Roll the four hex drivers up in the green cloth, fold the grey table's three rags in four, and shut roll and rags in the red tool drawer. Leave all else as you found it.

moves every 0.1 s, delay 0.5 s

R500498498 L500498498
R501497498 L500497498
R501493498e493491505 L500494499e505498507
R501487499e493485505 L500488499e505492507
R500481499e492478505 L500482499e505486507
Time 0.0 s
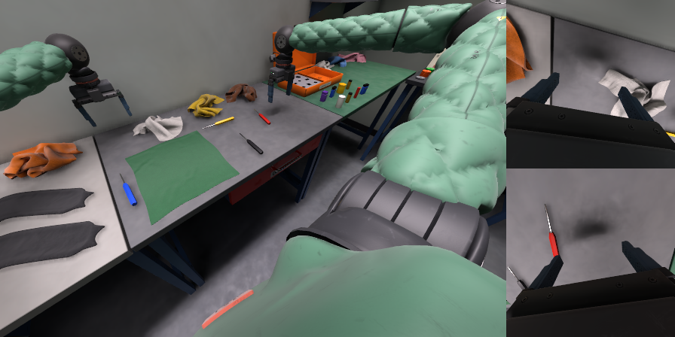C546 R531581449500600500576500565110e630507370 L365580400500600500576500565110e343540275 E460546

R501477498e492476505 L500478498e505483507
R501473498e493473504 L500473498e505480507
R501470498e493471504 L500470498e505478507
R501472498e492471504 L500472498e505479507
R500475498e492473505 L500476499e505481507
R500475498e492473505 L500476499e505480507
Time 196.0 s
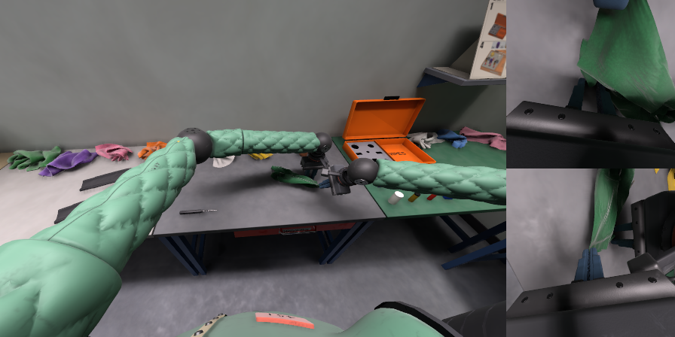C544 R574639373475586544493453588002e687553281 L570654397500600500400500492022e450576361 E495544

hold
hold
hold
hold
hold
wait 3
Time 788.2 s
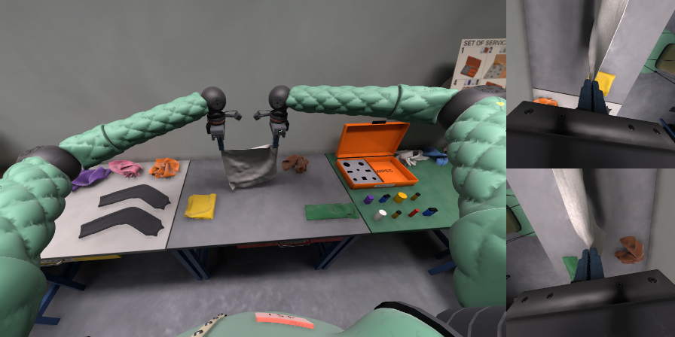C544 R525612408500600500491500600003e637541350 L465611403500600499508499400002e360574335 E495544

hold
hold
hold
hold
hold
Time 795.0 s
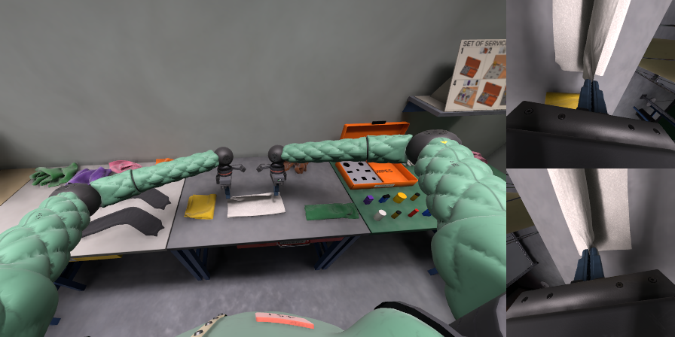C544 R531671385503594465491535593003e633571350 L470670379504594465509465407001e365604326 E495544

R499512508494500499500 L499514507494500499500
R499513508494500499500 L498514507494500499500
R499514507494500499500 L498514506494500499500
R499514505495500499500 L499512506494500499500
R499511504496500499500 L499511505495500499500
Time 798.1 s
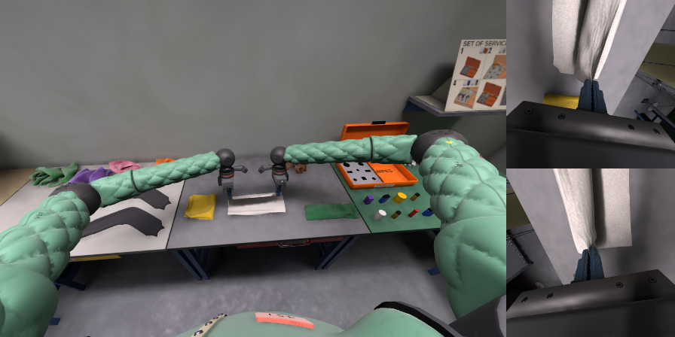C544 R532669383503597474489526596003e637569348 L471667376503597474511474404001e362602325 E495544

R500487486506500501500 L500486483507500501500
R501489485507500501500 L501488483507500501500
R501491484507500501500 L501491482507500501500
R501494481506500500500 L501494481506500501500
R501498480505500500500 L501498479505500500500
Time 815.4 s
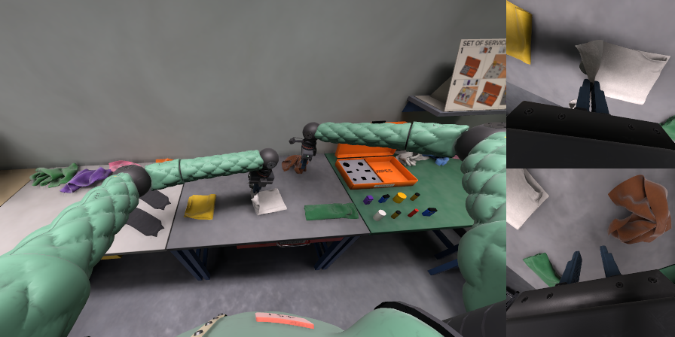C544 R569657424500600500518500598036e652558337 L503664383477597496596523517005e396602345 E495544

L503500499
L507502500499500503500e517496508
L509503501499500504500e522490512
L513504502499500505500e527485515
L514505502499500505500e530488514
L514507501499500506500e532487514
L514507502499500506500e533484514
L514506502499500506500e533488511
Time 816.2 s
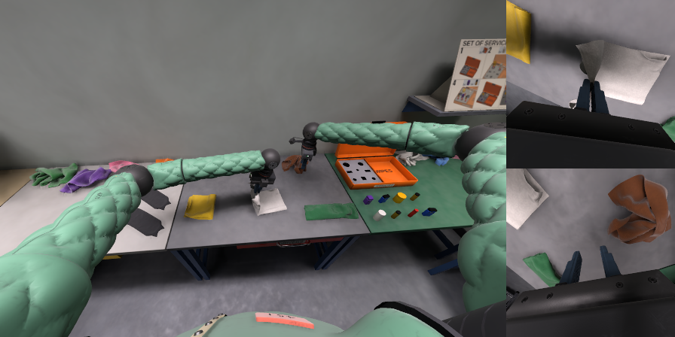C544 R569657424500600500518500598036e652558337 L505664384474596495595527517005e401600347 E495544

L514507502499500506500e534496507
L513508501499500505500e533495507
L513508501500500505500e533489508
L513509502500500505500e535492507
L513510501499500505500
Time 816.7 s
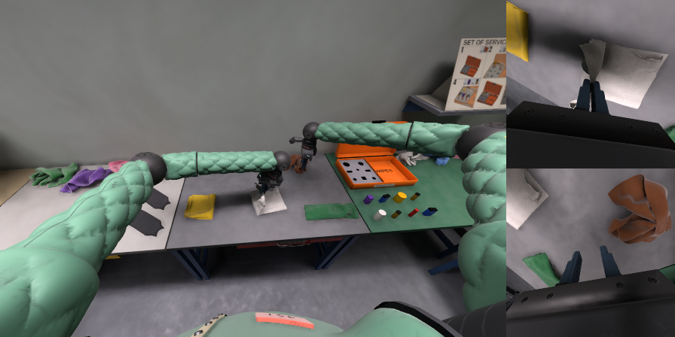C544 R569657424500600500518500598036e651558337 L512668385464593493592536517005e414592354 E495544

L513510501499500505500
L513509501499500505500
L512510501499500504500e534499501
L512510501500500504500e537491503
L512509502500500504500e537496501
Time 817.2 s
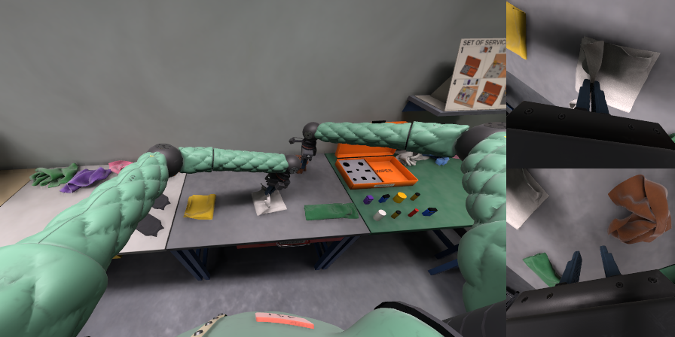C544 R569657424500600500518500598036e651558337 L519673386455589492588545516005e428588357 E495544

L512510501500500503500e532506497
L510510501499500503500
L509508500
L506505500500500502500
L504502500
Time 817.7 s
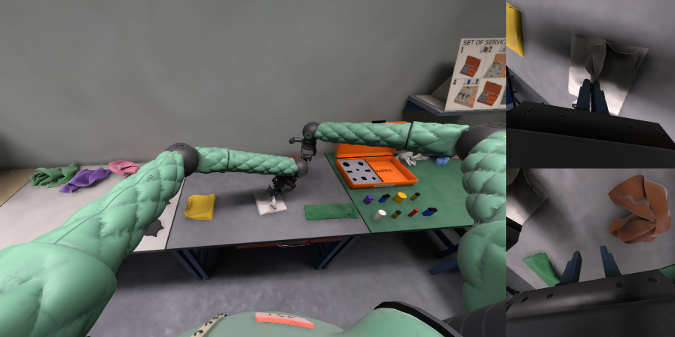C544 R569657424500600500518500598036e651558337 L527680388447584490583554516005e442587357 E495544

hold
L500499499
hold
hold
hold
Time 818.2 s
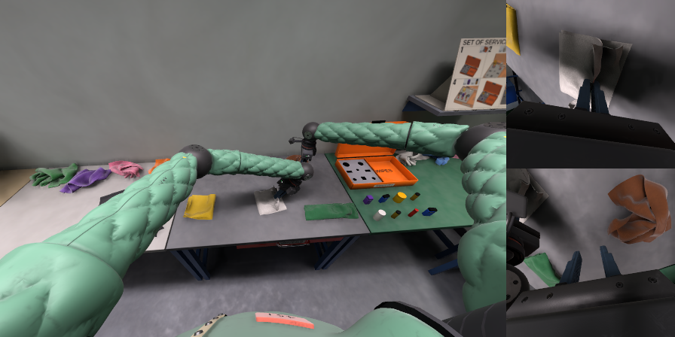C544 R568657424500600500518500598036e651558337 L531684388444582489581557515005e450590356 E495544

hold
hold
L498498498
hold
L499498499
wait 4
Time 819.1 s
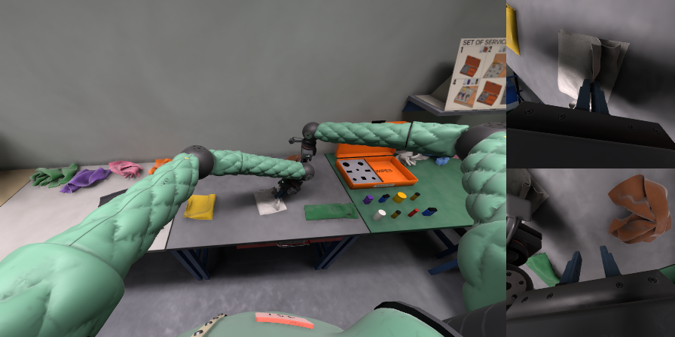C544 R568657424500600500518500598036e651558337 L531684388444582489581557515005e450590356 E495544

L499497499500500500510
L499496499500500500521
L499496499
L499496498500500500527
L500496499500500499500
L501496499501500498500
L500497499501500497500
L499499499501500496500
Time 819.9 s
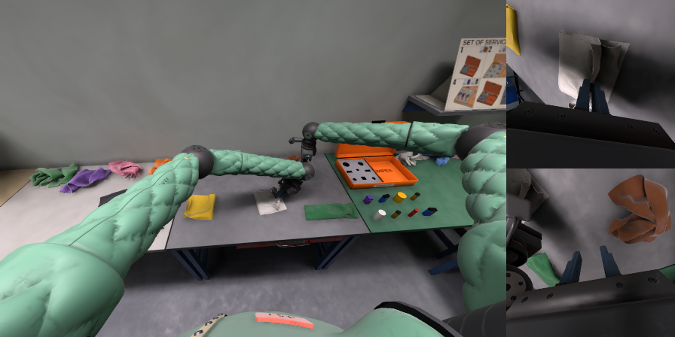C544 R568657424500600500518500598036e651558337 L531684388444582489581557515025e450590356 E495544

L499500499501500492500
L500501499502500489503
L500501499503500486500
L500502499503500484504e476506499
L500502499503500483500
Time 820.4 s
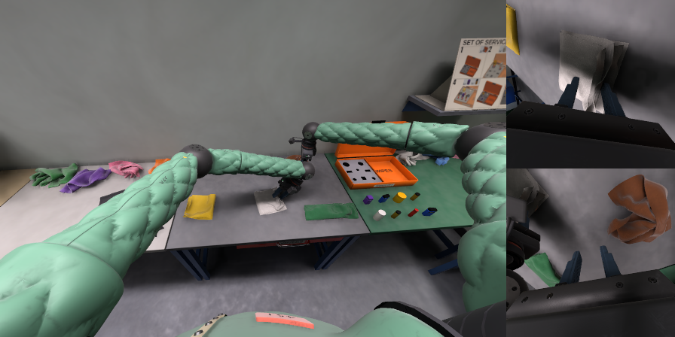C544 R568657424500600500518500598036e651558337 L531683388446584490582554515042e448589356 E495544

L501502499503500484500
L501503499503500483500
L501503499503500483500
L500502500503500483500
L502502499503500485500e478512492
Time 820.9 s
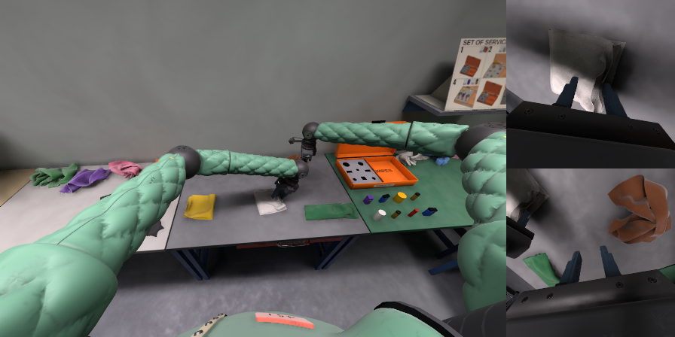C544 R568657424500600500518500598036e651558337 L532684389466594494592534517046e434590356 E495544

L506501500502500490500
L511500501
L515499502
L519499503
L519499502
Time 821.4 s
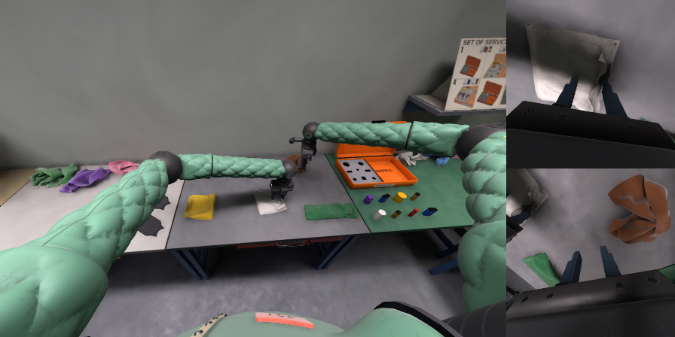C544 R569657424500600500518500598036e651558337 L533686389494600499598506518046e418596353 E495544

L518498502
L516498502
L516498502e524501501
L515499502
L514497502
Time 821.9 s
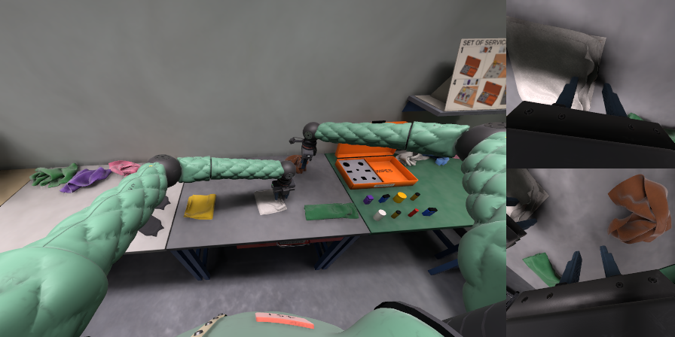C544 R569657424500600500518500598036e651558337 L540687390500600500598500518046e424598353 E495544

L511495501
L509491500
L507487501
L506484500
L505482500
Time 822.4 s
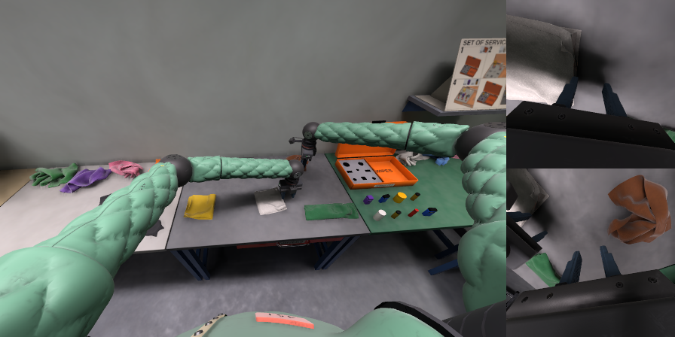C544 R569657424500600500518500598036e651558337 L548687392500600500598500518046e433598354 E495544

L503482499
L502485499
L500490499
hold
L499497499
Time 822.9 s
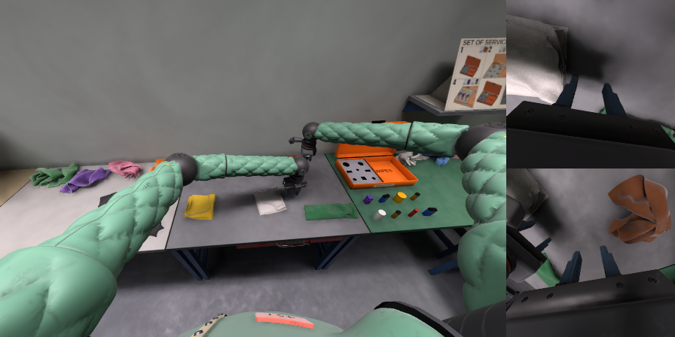C544 R569657424500600500518500598036e651558337 L553681392500600500598500518046e435596354 E495544

hold
hold
E493502
E474506
E444512
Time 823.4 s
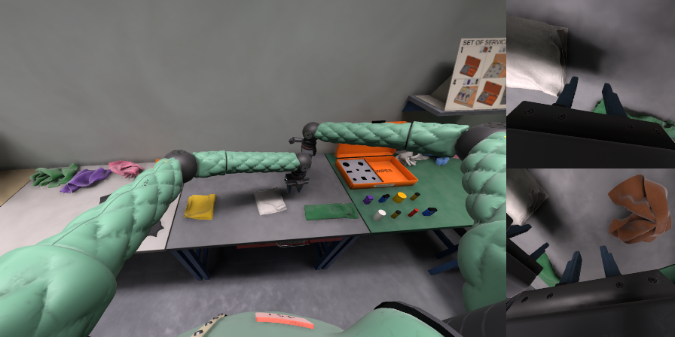C544 R569657424500600500518500598036e651558337 L554677393500600500598500518046e435594355 E495544

E409519
E379526
E355531
E343534
E341534
E351532
E372527
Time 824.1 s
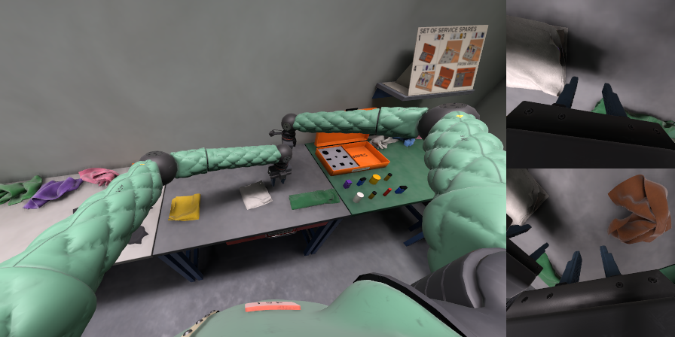C547 R522656436500600500494500600036e622557370 L515676402500600500591500541046e408593337 E481547

E401521
E437513
hold
hold
hold
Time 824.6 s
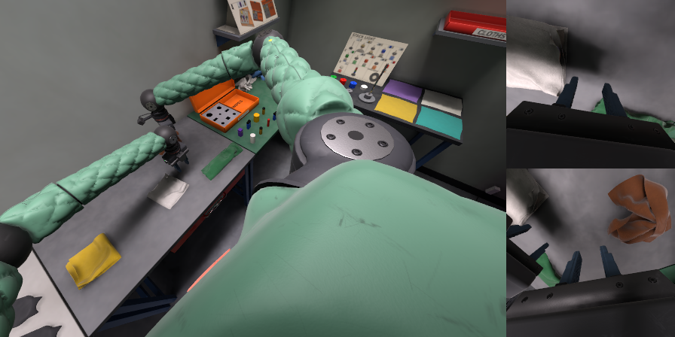C557 R372654395500600500425500566036e489555420 L391674366500600500536500593046e362591245 E436557

hold
hold
hold
E501500
E511498
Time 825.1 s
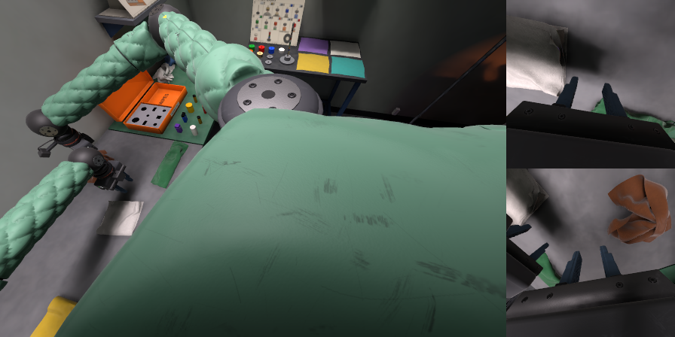C560 R333653354500600500410500543036e438554411 L359673331500600500508500600046e365590207 E420560

E535493
E567486
E600479
E630472
E650468
E660466
E657466
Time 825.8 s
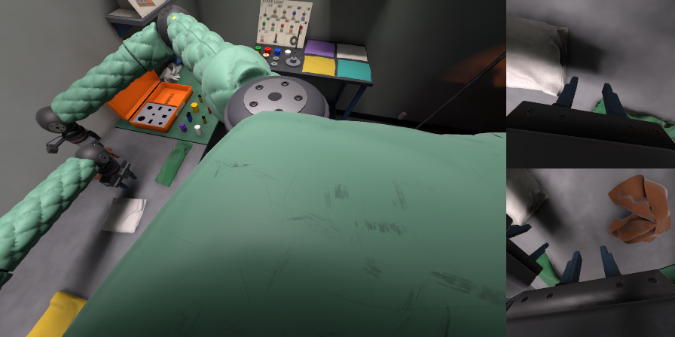C558 R352653377500600500417500556036e465555418 L375673351500600500523500597046e362590227 E429558

E643469
E620474
E588482
E552489
hold
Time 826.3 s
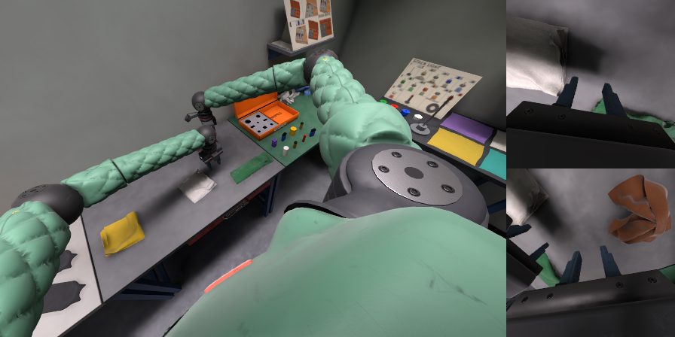C550 R476655436500600500472500596036e588557395 L476675402500600500580500560046e387592315 E468550

hold
hold
hold
hold
hold
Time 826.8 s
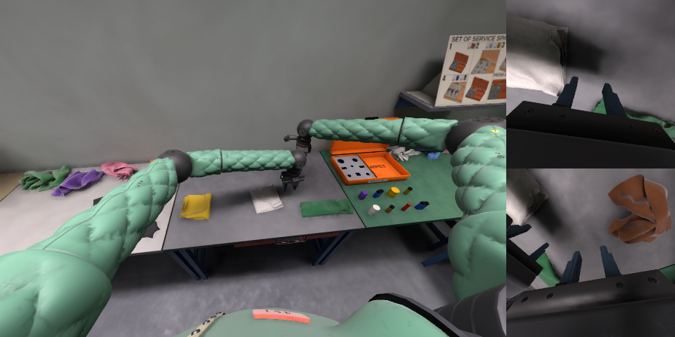C544 R567657425500600500517500599036e650558338 L552677393500600500598500519046e434594354 E494544

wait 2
L497498499 B500499500
L496498499e504500500 B500497500
L495499499e503499500 B500496500
L495499498 B500495500
L493499498 B500494500
L492498498 B500494500
L491498499 B500493500
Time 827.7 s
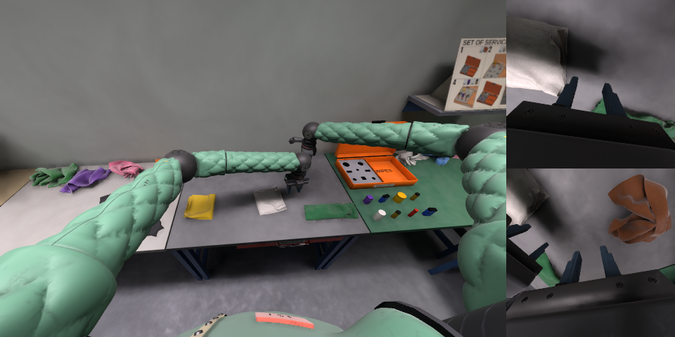C544 R569657424500600500518500598036e651558337 L553677393500600500598500518046e435594355 E495544

L490498498 B500492500
L490498498 B500490501
L490498498 B500490500
L488499498 B500489500
L487499498 B500488500
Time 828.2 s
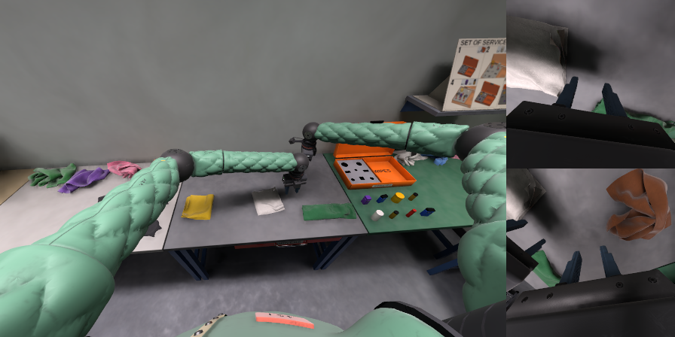C544 R569657424500600500518500598036e651558337 L550677392500600500598500518046e432593355 E495544

L486499498 B500487501
L486498498 B500487500
L484498497 B500486500
L484498497e492499500 B500485500
L483498497 B500484501
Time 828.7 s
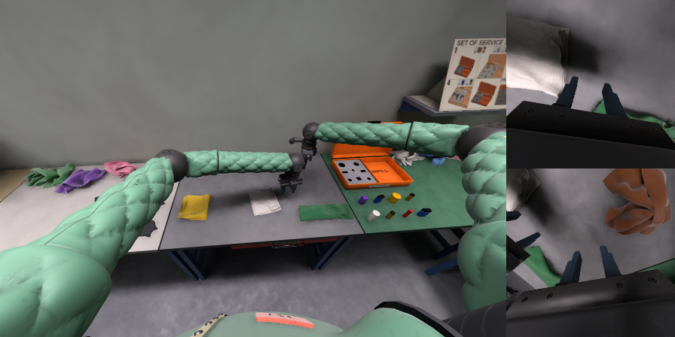C544 R569657424500600500518500598036e651558337 L545677392500600500598500518046e426593355 E495544

L484498498 B500484501
L483498498 B500483500
L482499498 B500483500
L480499497 B500483500
L482498497 B500483501
